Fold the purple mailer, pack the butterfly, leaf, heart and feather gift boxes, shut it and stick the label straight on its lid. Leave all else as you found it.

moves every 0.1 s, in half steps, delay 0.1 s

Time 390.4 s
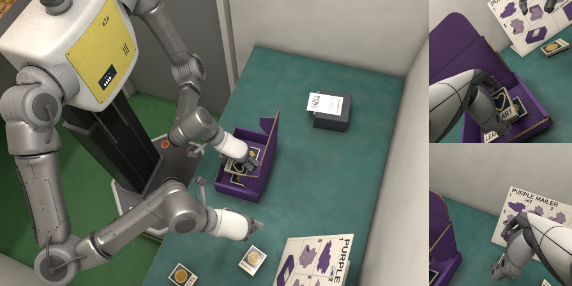C561 R491748323513594531593499464042t512511630i516591632m507547580r489543571e378722292 L485774375500600500405500531070t511493634i526407636m507406635r489453560e441755463

L502540501t499487499
L499532502t499490500i500505500m500505500
L499518502t500497500i500502500m500502500
Lt500501500i500499500m500499500
hold
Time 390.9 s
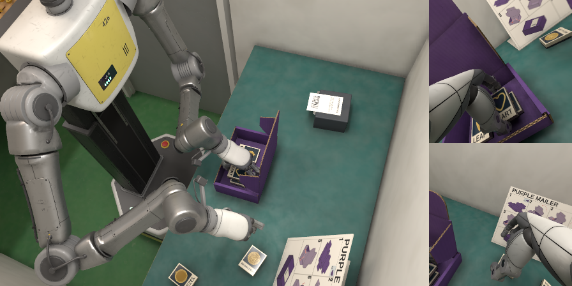C561 R491748323513594531593499464042t512511630i516591632m507547580r489543571e378722292 L486785374500600500405500531071t511494634i526406636m507406635r489453560e441755466

Li500499500m500499500
Lt500501500i500499500m500499500
Lt500503500i500497500m500497500
Lt499506500i500493500m500493500r500501503
Lt499505500i500494500m500494500r500501506
Lt500502500r500501506
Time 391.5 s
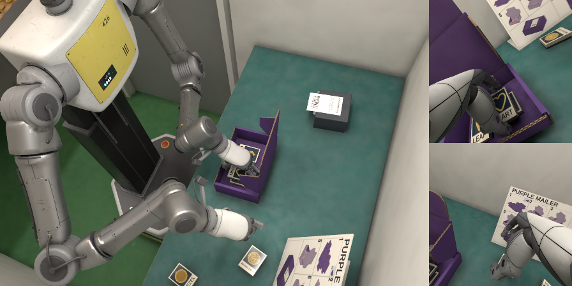C561 R491748323513594531593499464042t512511630i516591632m507547580r489543571e378722292 L486785374500600500405500531082t511499634i526400636m507400635r489454562e441755466

Lr500501506
Lr500502505
Lr500502504
hold
hold
Rt500499501i500501501
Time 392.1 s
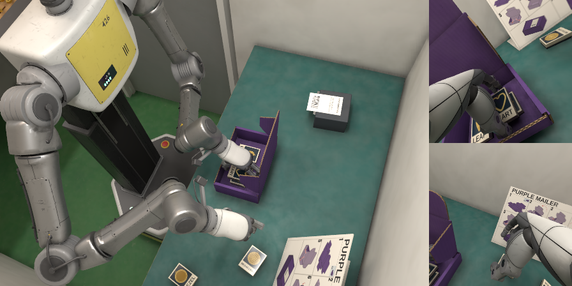C561 R492748323513594531593499464042t512511630i516591632m507547580r489543571e378722292 L486785374500600500405500531085t510500634i526398636m507398635r489457571e441755466

Rt499495502i502506503m499501512
Rt498490504i505512505m498515537
Rt497485503i506516503m499539550
Rt498486501i506513500m501561540
Rt498490499i505508498m502545518
Rm502527502
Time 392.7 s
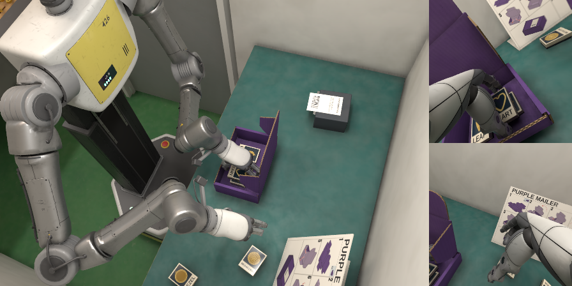C561 R492748323513594531593499464085t509495634i522609636m505583632r489543571e378722292 L486785374500600500405500531085t510500634i526398636m507398635r489457571e441755466

Rm501511500
Rt500499500i501504499m500507500
R492504487497504501500t500501500i501503499m500502500 L499474504
R479514460492514506500t500501500 L499432504
R469520440489520509500i500501499m500499500 L495416517
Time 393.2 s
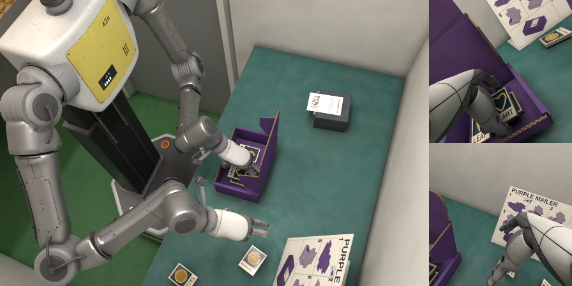C561 R491749321513595530592499461104t509490633i526611635m507612635r489543571e376722291 L486781374500600500405500531085t510500634i526398636m507398635r489457571e441755464

R465524432489522509500t500505502i500498501m500497501r500500499 L489432547e507500517
R467522433487522508500t500500501i500498500m500498500r500500501 L484454577e500506548
R468522435486522510500m500499500r500500501 L481470595e489510568
R470522436486522510500t499505501i500495501m500496500r500500499 L478480604e482510578
R468524434487522508500t500499500i500499500m500499500r500500499 L479482607
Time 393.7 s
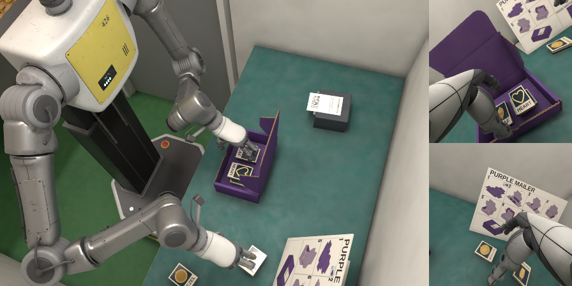C561 R483755303510598519584502445100t509492634i526608636m507609635r489543572e370721291 L483767388501600499405501531085t510499634i526398636m507398635r489457571e440756473

R467524433487522508500t500502500i500498500m500498500 L493484603499500502500
R468524434489522509500i500501500m500499500 L514488597497498503500
R471528439489520509500t500509502i500497501m500495500r500500499 L539494590492498504500e498488585
R474532444489518509500t500501500i500499500m500499500r500500501 L559498586488498505500e506482588
R478536451489514507500t500501500i500501500m500499500 L572500585486496504500e507478586
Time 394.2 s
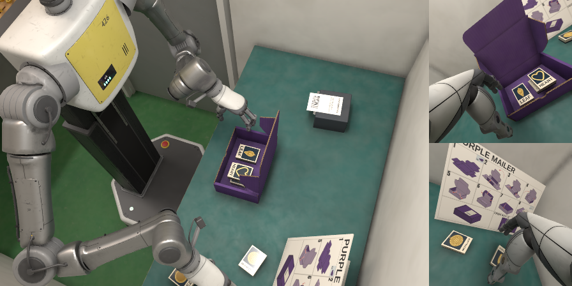C561 R473763283504600506570501428091t510498635i526605636m507604635r489543570e365721291 L486764416498600494405500530085t510499634i526398636m507398635r489457571e436755501

R481540460492510504500t499505500i500498500m500497500r500500499 L573500582486496504500e504474581
R482544465495508503500t500498499i500500499m500501500r500500501 L571500581486496504500e503472576
R482548469495508503500t499500500i500499500m500499500r500501500 L573500582485496502500e500470573
R488538479t500496499i500501499m500502500r500500501 L556498564487496500500e500476554
R494518492m500501500 L527498534
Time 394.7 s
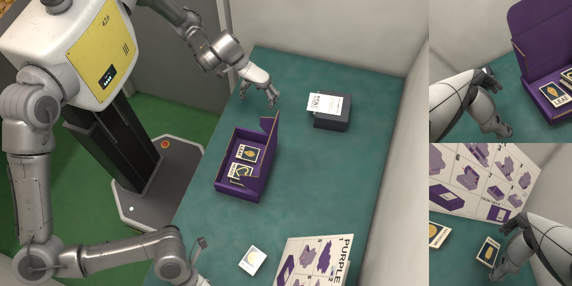C561 R469774273500600501563500423090t510498634i526605636m507604635r489543571e363723292 L504764435495598483404500528085t510499634i526398636m507398635r489457571e437749518

hold
Ri500501500
hold
hold
hold
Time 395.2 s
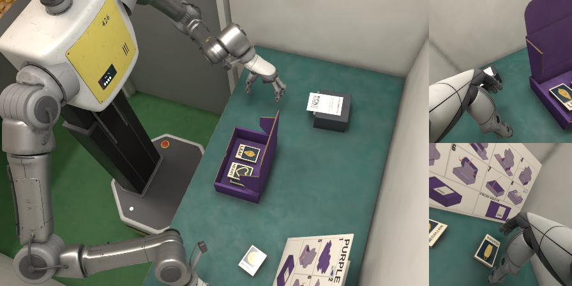C561 R468777272500600500563500422093t510496634i526606635m507605635r489543571e363723293 L508764438495598480404501526085t510499634i526398636m507398635r489457571e436748522

R501496504
hold
R501498503
hold
hold
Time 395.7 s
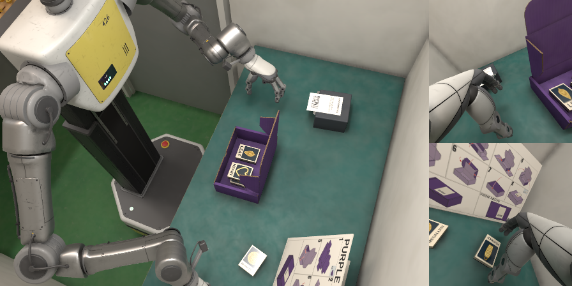C561 R469777272500600500563500422093t510496634i526606635m507605635r489543571e363724293 L508764438495598480404501526085t510499634i526398636m507398635r489457571e436748522

R509528497
R517560493500498500500
R514566494e522522517
R505552497e512516514
R497530501
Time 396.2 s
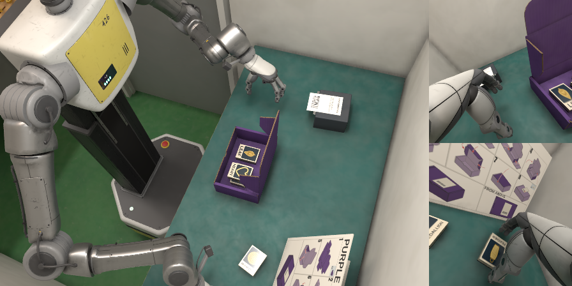C561 R472787271500600500564500423093t510496634i526606635m507605635r489543571e367727296 L508764438495598480404501526085t510499634i526398636m507398635r489457571e436748522

hold
hold
Rt500501500i500498500m500498500
Rt501504500i500495500m500495500
Rt501507500i500492500m500492500
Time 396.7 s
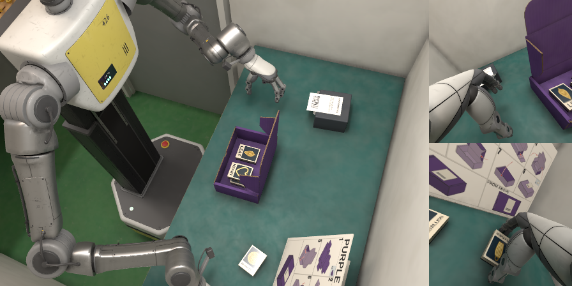C561 R471791271500600500564500423091t510497634i525604635m507604635r489543571e367729297 L508764438495598480404501526085t510499634i526398636m507398635r489457571e436748522

Rt502510500i500490500m500490500
Rt502511500i500490500m500490500
Rt501504500i500495500m500495500
Rt500501500i500499500m500499500
Rt500506500i500498500m500498499r500500499
Rt500512500i500496500m500496499r500500497
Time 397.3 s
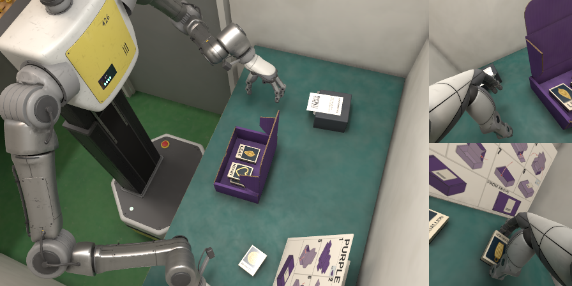C561 R472791271500600500564500423073t511505634i526594635m507594635r489543571e367729297 L508764438495598480404501526085t510499634i526398636m507398635r489457571e436748522

Rt501514500i500494500m500494499
Rt500513500r500500497
Rt500514500i499492500m500492500r500500497
Rt500513500r500500497
Rt500514499r500500497
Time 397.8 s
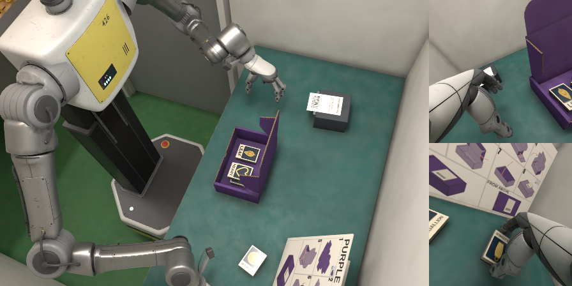C561 R472791271500600500564500423070t511507634i526593635m507593635r489543567e367729297 L508764438495598480404501526085t510499634i526398636m507398635r489457571e436748522

Rt501514499r500501497
R499492502t501514500r500501497
R499460502t501514500r500501497
R499424504t500514500
R497402516500496500500t501514500r500501498
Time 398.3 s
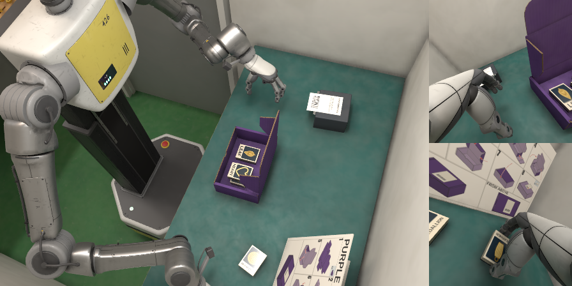C561 R472787271500600500564500423070t511507634i526593635m507593636r489545563e366728296 L508764438495598480404500526085t510499634i526398636m507398635r489457571e436748522

R497400537500490500500t501514500e493460468
R497420570499484502500t501514500r500501499
R494446601499480502500t501514500r500501499
R493472623500480500500t501514500
R493488636502478501500t501514499
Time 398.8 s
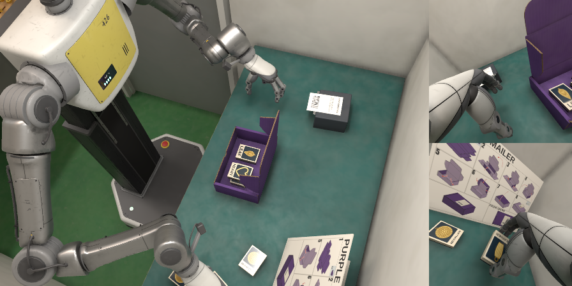C561 R471765287501600499572499431070t511507634i526593635m507593636r489546560e364722292 L508764438495598480404500526085t510499634i526398636m507398635r489457571e436748522

R492496640501478503500t501514499e518530522
R494498641501478503500t501514500e526532525
R494498641502478501500t500514500e530538530
R492498640502478501500t500514500e534542538
R492496640502478501500t501514500e541542542
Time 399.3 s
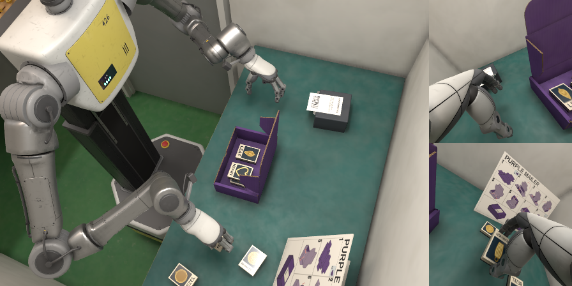C561 R469764324501600499584499446070t511507634i526593635m507593636r489546560e370732300 L508764438495598480404500526085t510499634i526398636m507398635r489457571e436748522

R494496639502480501500t501514500e548542548
R492498640502480501500t501514500e552544554
R494496639502478501500t501514500e557542560
R500498632502480501500t501514500e562538563
R511500619500484500500t501514499e565532567
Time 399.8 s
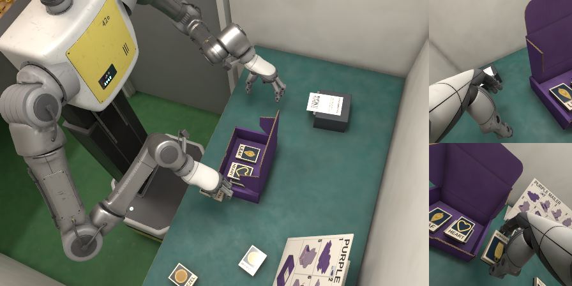C561 R467764357501600500592499462070t511507634i526593635m507593636r489546560e380741312 L508764439495598480404500526085t510499634i526398636m507398635r489457571e436748522

R533506601t501514499e571524566
R554508582502496501500t500514499e576516564
R563510572t500514500e575508561
R566510571t500514500e573504561
R566510571t500514500e569498561
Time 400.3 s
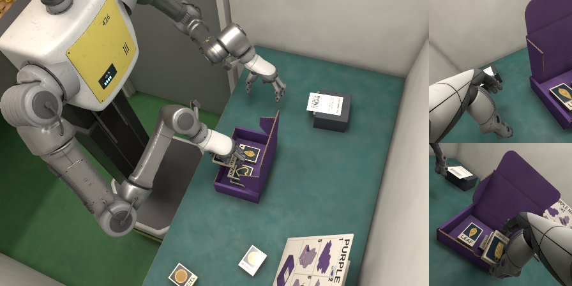C561 R480766385500600499595500469070t511507634i526593635m507593636r489546560e403747332 L508764439495598480404500526085t510499634i526398636m507398635r489457571e436748522

R561510567t500514500i500494500
R537504541t500514500
Rt500514500m499493499
Rt500514500
Rt501514500
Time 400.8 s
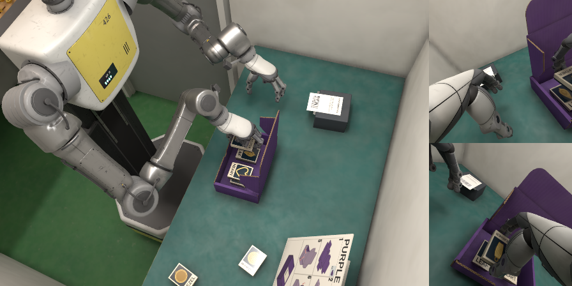C561 R490768396500600500595500469070t511507634i526593635m507593636r489546560e411747341 L508764439495598480404500526085t510499634i526398636m507398635r489457571e436748522

Rt501514499
Rt501514499
R498500499t501514499
R497502497t500514500
Rt500514500m500493499
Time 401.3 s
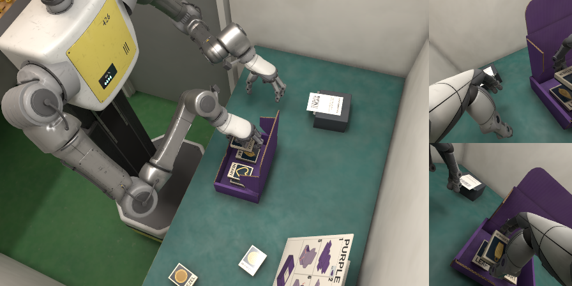C561 R490768396500600500595500469070t511507634i526593635m507593636r489546560e411747341 L508764439495598480404500526085t510499634i526398636m507398635r489457571e436748522

Rt500514500
Rt500514500
Rt500514500
R501514498t500514500
R506542495t500514500
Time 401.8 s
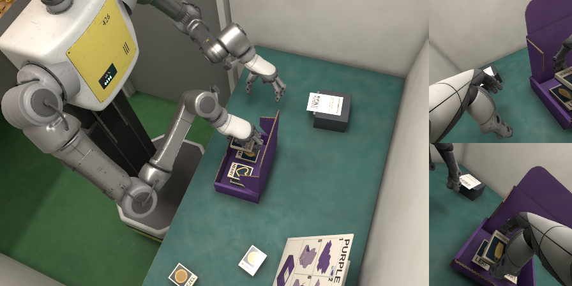C561 R490768396501600500595500469070t511507634i526593635m507593636r489546560e411747340 L508764439495598480404501526085t510499634i526398636m507398635r489457571e436748522

R508558494t500514499
R506556495500502500500t500514499e490504497
R501546496t500514499
R499536497t500514500
R498524499t500507500i500497500m500497499
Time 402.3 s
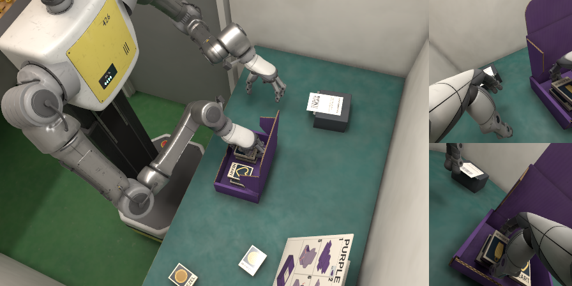C561 R492782395500600500595500468070t511507634i526593635m507593636r489546560e408748340 L508764439495598480404500526085t510499634i526398636m507398635r489457571e436748522

R497510501t500500501i500500501m500499500
Rt500499500i500501500m500501500
hold
Rt500500499i500501500m500501500
Rt500499500i500501500m500501500
Rt499496500i500505500m500506500r500500501
Rt499493500i500506500m500507500r500498505
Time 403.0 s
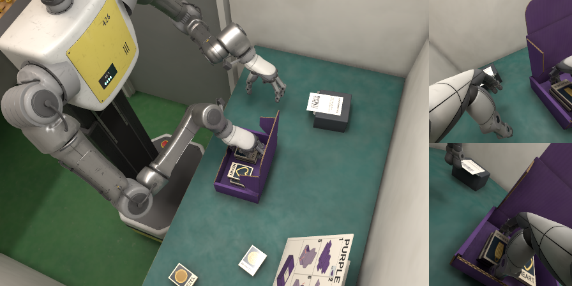C561 R492785395500600500595500468075t511504634i526595636m507595635r489546560e407749340 L508764439495598480404500526085t510499634i526398636m507398635r489457571e436748522

Rr500497507
Rt499495500r500497507
Rr500499506
Rr500500504
hold
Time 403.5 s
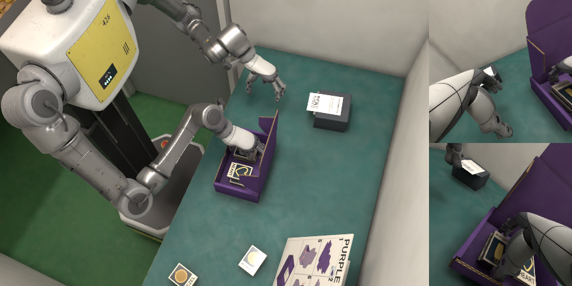C561 R492785395500600500595500468088t510497634i526601636m507602635r489543569e407749340 L508764439495598480404501526085t510499634i526398636m507398635r489457571e436748522

Rt500500499
Rt500501500r500500501
R493476496
R486438491503500499500t500501500
R471426472512502495500e482496465
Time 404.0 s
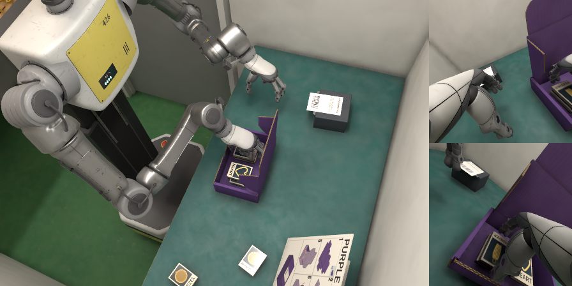C561 R492781394500600500595500468087t510498634i526601636m507602635r489543571e407749340 L508764439495598480404500526085t510499634i526398636m507398635r489457571e436748522

R449448442521504492500t500502500e436498436
R432468416526506489500e395500419
R424476407531506489500e371492416
R441484429526504491500
R471492466
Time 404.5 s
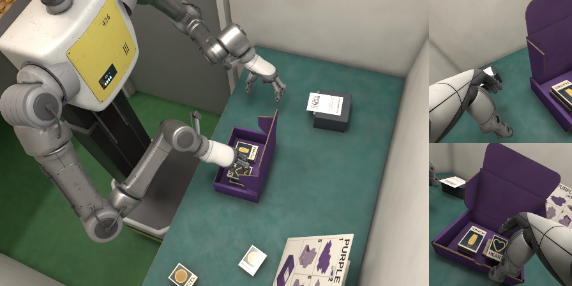C561 R476769376510597523593499464085t510500634i526601636m507602635r489543571e382747321 L507764438495598480404501526085t510499634i526398636m507398635r489457571e436748522

hold
hold
hold
R496498499
hold
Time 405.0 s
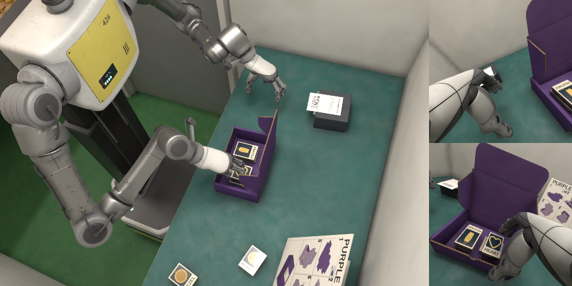C561 R476769376510597524593500464085t510500634i526601636m507602635r489543571e380747320 L508764439495598480404500526085t510499634i526398636m507398635r489457571e436748522

R494498498
hold
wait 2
R498498499
R501498498 L501498498 B499500500
R503498497 L503498497 B497501500
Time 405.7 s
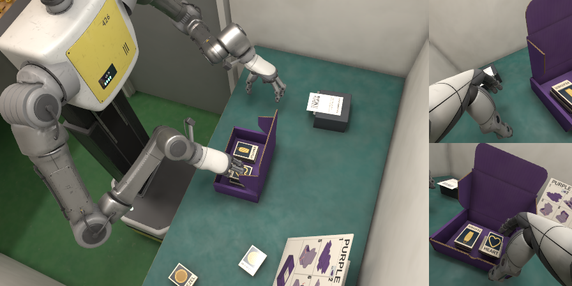C561 R475769375510597524593500464085t510500634i526601636m507602635r489543571e380747320 L508764439495598480404500526085t510499634i526398636m507398635r489457571e436748522

R506498495 L506498495 B496501500
R506498495 L508498494 B494501500
R509498492 L511498493 B493501500
R512498489 L511498491500500500500 B492502500
R514498490 L514498490 B491502500
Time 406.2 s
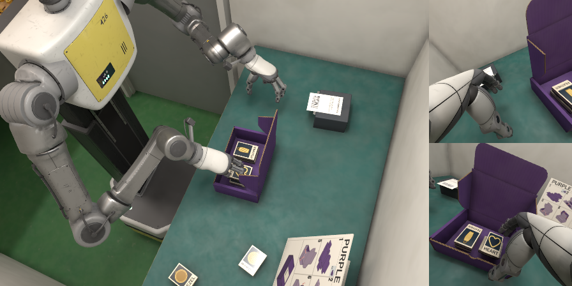C561 R475769375510597524593500464085t510500634i526601636m507602635r489543571e379746321 L508764438495598480404500526085t510499634i526398636m507398635r489457571e436748521

R518500491 L516498488 B489503500
R518498489 L517496486 B488503500
R519496487 L519498487 B488503500
R522498484 L521500486 B487503500
R522500482 L522498482 B486503500
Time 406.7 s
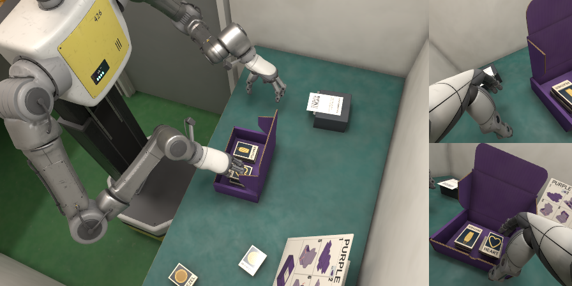C561 R476769376510597524593500464085t510500634i526601636m507602635r489543571e378745323 L508764439495598480404500526085t510499634i526398636m507398635r489457571e436748521

R524498482 L522498484 B485503500
R524496484e521488488 L524496484 B484503500
R524498482 L526498483 B484504500
R524498482 L526496483 B484504500
R529498482 L527498481 B483504500
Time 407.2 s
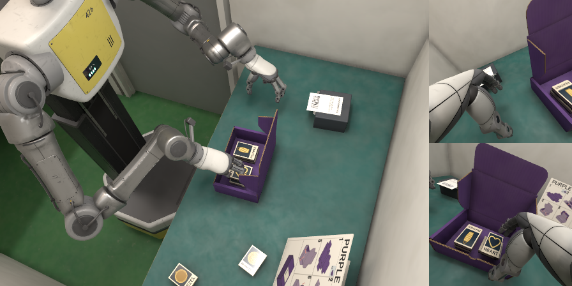C561 R476769375509597524593500464085t510500634i526601636m507602635r489543571e375742326 L508764439495598480404500526085t510499634i526398636m507398635r489457571e436747521

R527498481 L527498481 B483503500
R524498482 L524498482 B484503500
R525498481 L524498482 B484504500
R527500481 L526498483 B484504500
R526498483 L526498483 B484504500
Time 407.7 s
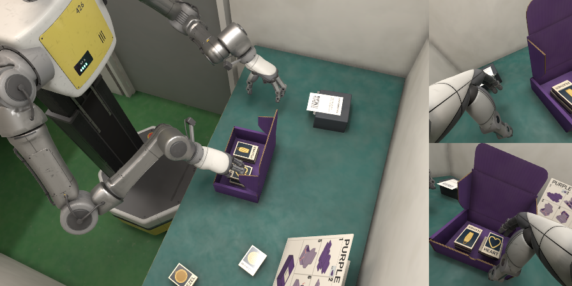C561 R476769375509597524593500464085t510500634i526601636m507602635r489543571e372740328 L508764439494598480404500527085t510499634i526398636m507398635r489457571e434746520

R524496484 L524498484 B484503500
R522498484 L522498484 B485503500
R520498483 L519498485 B486503500
R519498485 L519498485 B487503500
R521498488 L519498487 B488503500
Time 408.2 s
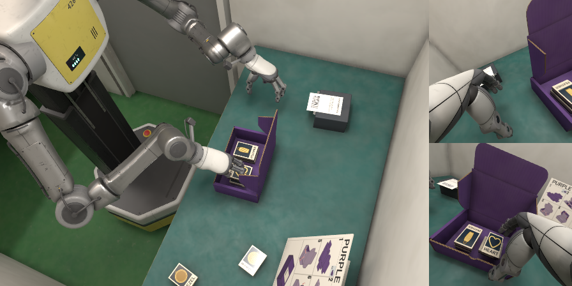C561 R476769375509597524593500464085t510500634i526601636m507602635r489543571e369738333 L508764439495598480404500527085t510499634i526398636m507398635r489457571e432745520

R518498489e517488493 L518498491 B490502500
R514498490 L516496490 B490502499
R511498491 L514498490 B491502500
R509498492 L509498490 B493502500
R508496494 L506498495 B494501500
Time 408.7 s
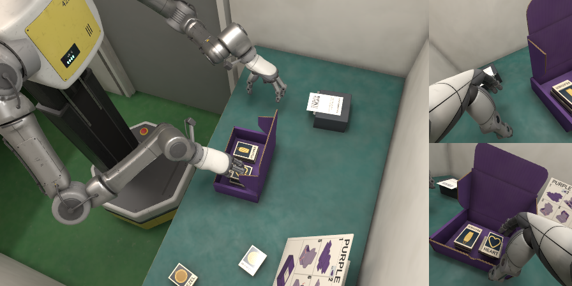C561 R476769376510597524593500464085t510500634i526601636m507602635r489543571e368736334 L508764439495598480404500526085t510499634i526398636m507398635r489457571e431743520

R508498494 L506498495 B495501500
R503498497 L503498497 B497501500
R500498500 L501498498 B498501500
hold
hold
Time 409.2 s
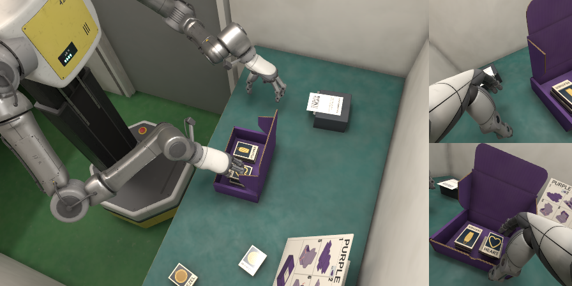C561 R476769376510597524593500464085t510500634i526601636m507602635r489543571e367735335 L508764439495598480404500527085t510499634i526398636m507398635r489457571e431743520

R498498499
hold
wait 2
Ri499501500
Rt500498500i498503500m499488498
Rt499495500i494507500m498465486
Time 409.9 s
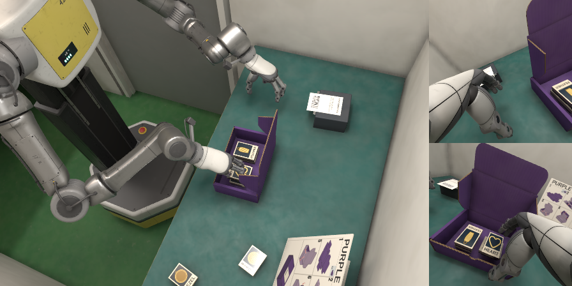C561 R476769376510597524593500464085t510500634i526601636m507602635r489543571e367735335 L508764439495598480404500526085t510499634i526398636m507398635r489457571e431743520

Rt499492500i493509499m499449461
Rt499492499i493507498m501460454
Rm501481465
hold
Rm500498493
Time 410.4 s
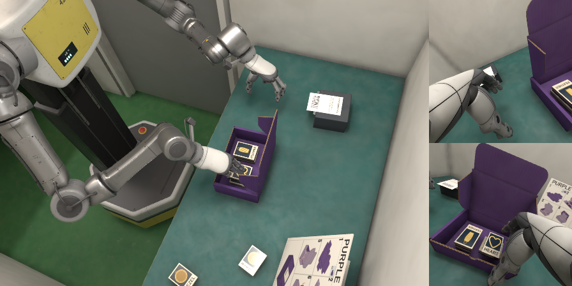C561 R476769376510597524593500464071t509491633i517609635m506548589r489543571e367735335 L508764439495598480404500526085t510499634i526398636m507398635r489457571e431743520

Rm500500495
R498498499t500501500i499503499 L491492489t500497500i499502500m500503500
R497500495 L475474459i499501500m500502500
R497500489t501503501i500502499 L462460434499500502500t500499500m500501500
R496500486503500499500i500501500 L457454424499502502500t500498500i500503500m500503500
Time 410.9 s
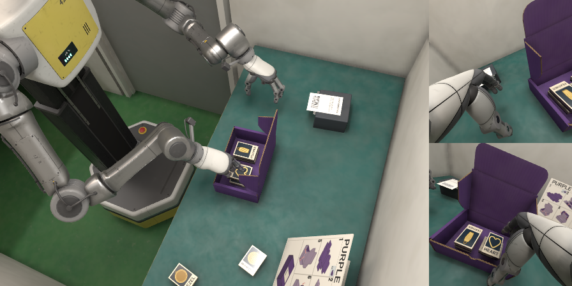C561 R476769375510597524593500464070t509491633i516608636m506547581r489543571e367735335 L506762435495598480404500526081t511498634i525400636m507400635r489457571e431743517

R495500488t500504501i501500500 L457456424499502504500t501495500i500504500m500505500
R495500490t500504501i500501500m500500499 L457454424i500504500m500505500
R497500491t500500499i500501500 L456456426t501495500i500505500m500505500
R497500491501498498500t500502500i499497500 L456456426499502502500t501496500i500505500m500505500e517486434
R495500488t500501500i500496501 L458456426499502504500t501496500i500505500m500505500e518482436
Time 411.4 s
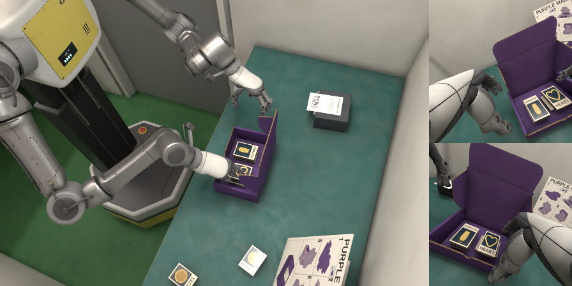C561 R475769372510596525593500464066t510496634i516608636m506547580r489543571e365735334 L495751415493598479404498527071t512492634i525404635m507405635r489457571e434743500

R495500488t500501500i500503499 L461454429t501496500i501505500m500505500e533470449
R497500489503500499500t500503500i500504499 L472454437t501496500i500505500m500505500e545460464
R497500491t501503500i500503499 L492454451497500501500t501495500i500505500m500505500e553450477
R497498491t501504500i500497499 L515454467497502503500i500505500m500505500e548452480
R499498491t501504500i500495499 L531452480t501496500i500505500m500505500
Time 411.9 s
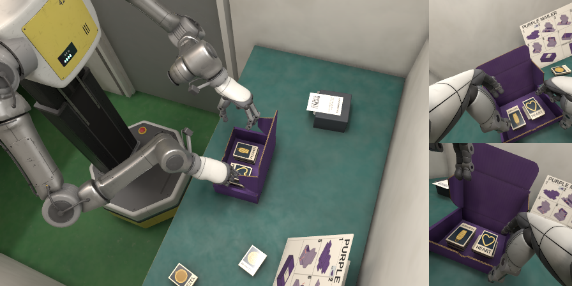C561 R475770368511596527594499465061t510498634i516605636m506547580r489543571e363734332 L487739397491597479404497528057t513486634i525412635m507413635r489457571e443734488

R499500491i500495499 L540450487t501494500i500505500m500505500
R497500491501500498500t501504500i500499499 L541450490497500501500t501496500i500505500m500505500
R495500490t501504500i500497500 L543450490497500503500t501495500i500505500m500505500
R497498491503500499500t500501500i500499500 L543452488i500505500m500505500
R497500491t500505500i500494500m500500499r500500499 L543454488t501495500i500505500m500505500
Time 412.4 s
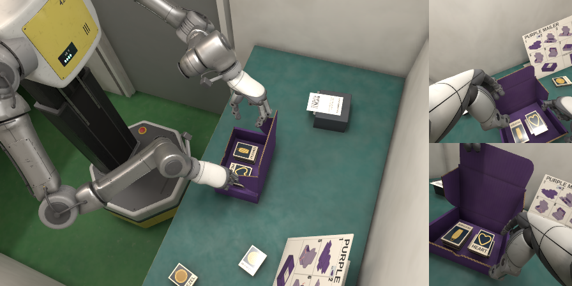C561 R474770365512596527594498465053t511504634i516599635m506547580r489543571e361733330 L497726392488597477404495529043t514480634i525420636m507421635r489457571e452723482

R497500491t500501500i500499500m501500500r500501500 L541458490500500500500i500505500m500505500
R497500489t501504498i500496498m500500501r500500501 L538466491t501495500i500505500m500505500
R500500487t500501500i500498500m500500501r500500501 L533482494498500499500i500505500
R505504485501498498500t500507500i500492499m500500499r500500498 L529496494t500497500i500504500m500503500
R516508482t500511500i500489499m500500496r500500497 L526502496t500497500
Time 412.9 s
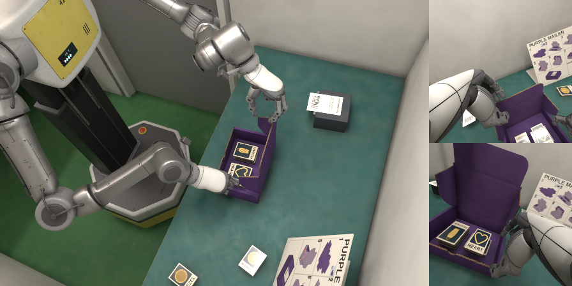C561 R474771362512595528594499465046t512508633i516593635m507547580r489543572e360733329 L508718388487596477405494529029t515473634i525428636m507429635r489457571e458714476

R521510481t501513499i501488498r500500497 L520504496t500497500
R514506490t500509499m500500497r500500497 L511504499t501496500
Rt499505499m500500497r500500497 Lt500498500i500502500m500502500
Rt499502499m500500497r500500497 L497496503t500501500i500501500m500501500
R497496503t499501499m500500497r500500497 Lt500501500
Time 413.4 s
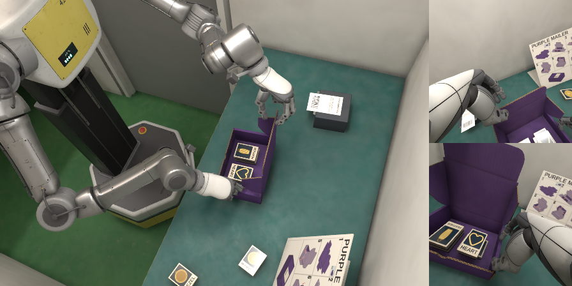C561 R478773358512595528594498466026t514521633i517580633m507547576r489544567e362732328 L513719387487596477405494529022t515469634i525431636m507431635r489457571e459712476

Rt499500499m500500497r500501497 Lt500499500i500499500m500499500
Rt498486500i499512499m500500503r500500502
R501498504t498488500i499511500m500500508r500500507
R502498507t498495501i499504500m500500506r500499506
Rt500507500i501492499m500500499r500501500
